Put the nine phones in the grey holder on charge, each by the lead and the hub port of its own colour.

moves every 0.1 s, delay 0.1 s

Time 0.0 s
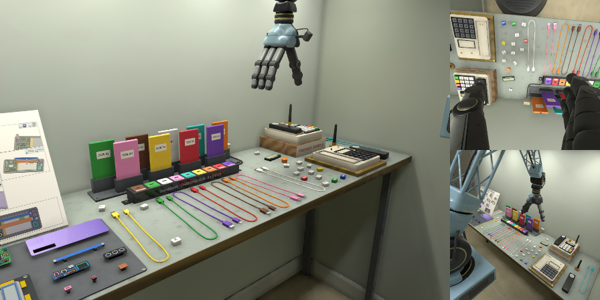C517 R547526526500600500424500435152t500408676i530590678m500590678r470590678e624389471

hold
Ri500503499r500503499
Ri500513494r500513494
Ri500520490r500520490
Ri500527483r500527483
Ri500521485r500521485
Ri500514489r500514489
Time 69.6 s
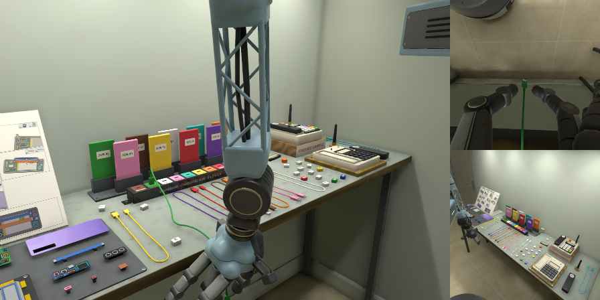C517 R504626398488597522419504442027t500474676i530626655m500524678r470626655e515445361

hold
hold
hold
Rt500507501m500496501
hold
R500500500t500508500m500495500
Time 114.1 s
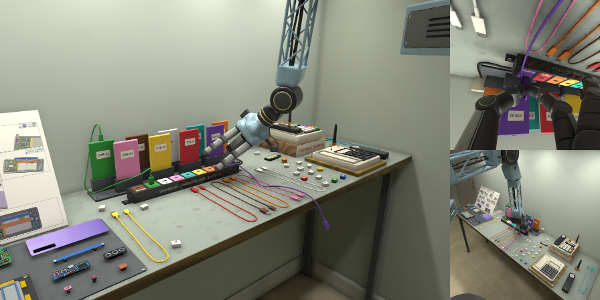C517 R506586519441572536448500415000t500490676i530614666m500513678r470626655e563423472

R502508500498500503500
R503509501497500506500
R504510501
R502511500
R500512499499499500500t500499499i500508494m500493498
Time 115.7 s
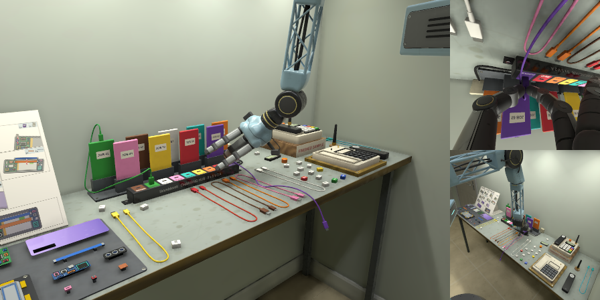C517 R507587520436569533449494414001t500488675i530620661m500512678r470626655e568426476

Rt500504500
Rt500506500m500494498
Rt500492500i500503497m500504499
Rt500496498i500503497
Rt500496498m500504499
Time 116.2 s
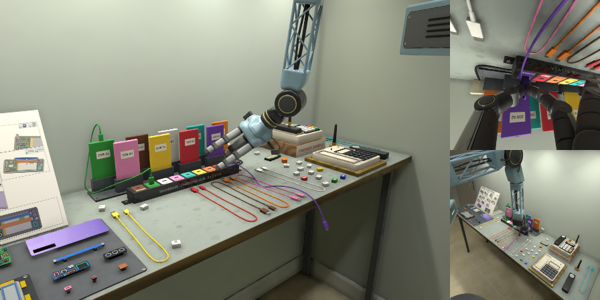C517 R507587520436570533449494414002t500488676i530619662m500513678r470626655e568426476

Rt500495499i500503497m500504500
Rt500491501i500503497m500506501
Rt500490502i500503497m500506501
Ri500503497m500506501
Ri500503497
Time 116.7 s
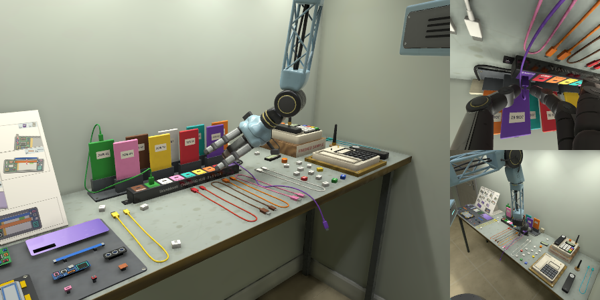C517 R507587520436570533449494414019t500478675i530615665m500520678r470626655e568426476

Ri500504497
Ri500504497
Rt500499500m500501500
Ri500503497
Ri500503497
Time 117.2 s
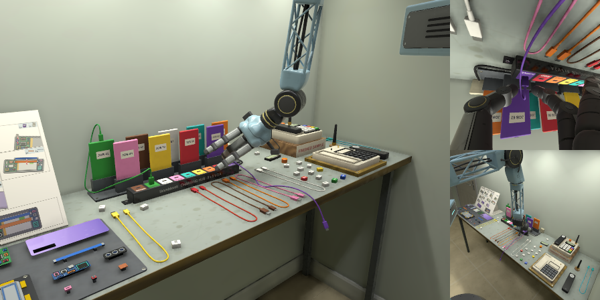C517 R507587520436570533449494414026t500474676i530617664m500524678r470626655e568426476

R501499499i500504497
R504496498i500507494
R508491496i500507494
R513486494
R516483491i500502498
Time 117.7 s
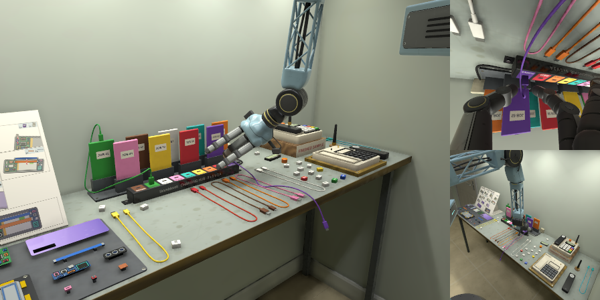C517 R508586519436570533449494414027t500474676i530624658m500524678r470626655e569424476

R516483491i500501499
R514484492
R509490495i500500499
hold
hold
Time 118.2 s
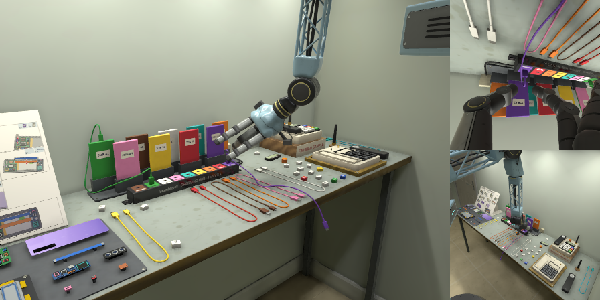C517 R515578515436570533449494414027t500474676i530627655m500524678r470626655e572415475

Ri500499501
R502500499i500497503
R510501491498501499500i500498503
R519503481495501497500i500499501
R529505470492501495500i500502498
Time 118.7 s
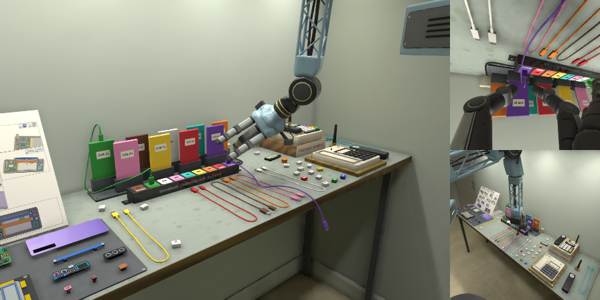C517 R517578514437570533448493415027t500474676i530624657m500524678r470626655e572414475

R535506464490501494500i500503497
R538506460488502492500i500503497
R540507458486503489500i500503497
R541507457486505487500i500503497
R541508457487506486500i500503497
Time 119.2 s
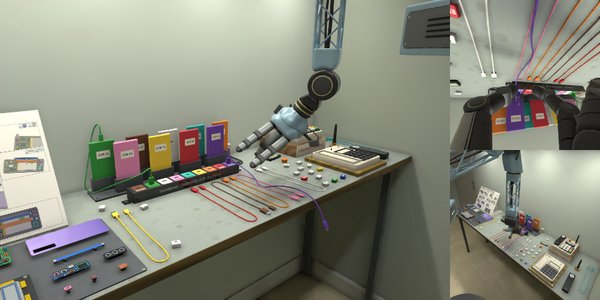C517 R535581495448583521444485419027t500474676i530622659m500524678r470626655e577408475

R540508457488506485500
R540509457490507484500i500503497
R541510456493507485500i500503497
R540511455495507486500
R540513456497507487500
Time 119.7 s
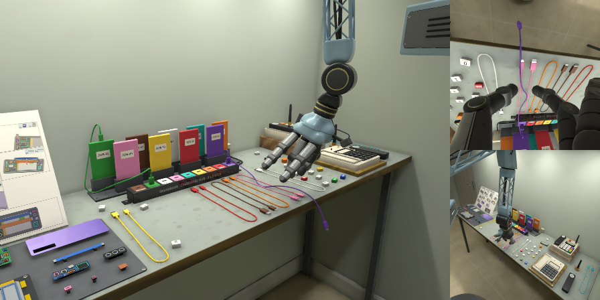C517 R557586472472595510431487429028t500474676i530622659m500524678r470626655e571404469

R540517459498507489500i500503497
R534525466499504492500
R525532476500502496500i500503497e476542499
R513534489i500503497e484540505
R503530497500500499500e490533505
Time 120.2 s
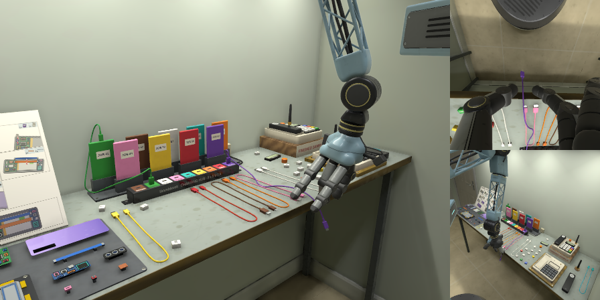C517 R575595454487599508424496436028t500474676i530621660m500524678r470626655e555417462

R498518500i500503497
R499507500i500503497
Ri500503497
Ri500503497
Ri500503497
